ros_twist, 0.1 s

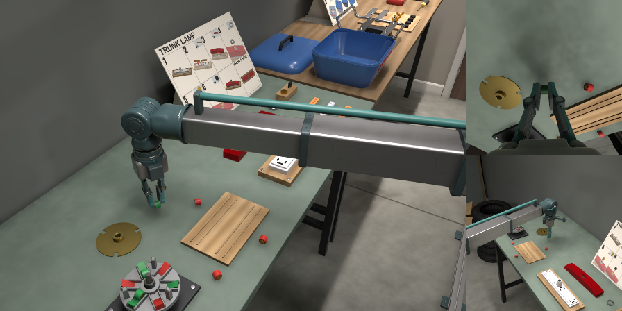R 971 -27 51, 0 0 -100, -73 -68 0, 13. Base. Camera 607 626 721, 20 -78 -60, -97 -25 0

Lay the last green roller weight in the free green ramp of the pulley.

twist: {linear: {x: -0.097, y: 0.204, z: 0.164}, angular: {x: 0.00, y: 0.00, z: 0.93}}
gripper: {position: 0.006}
cmd_vel: {linear: {x: 0.000, y: 0.000}, angular: {z: 0.00}}
